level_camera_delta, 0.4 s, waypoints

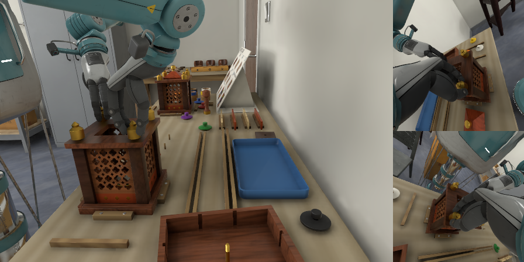R -125 151 453, 0 100 0, -85 0 53, 17, tips 15 32 124, 24 64 125, 7 65 126. L -229 154 575, 0 100 1, -47 -1 88, 17, tips 16 -30 124, 24 -62 125, 6 -62 125. Base. Camera 1153, -2 34 94, 100 5 0

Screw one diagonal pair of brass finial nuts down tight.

R500500500500487500485t501516495i498494498m499491496 L500500500500487500485t501484495i499508498m500509497 B500500500
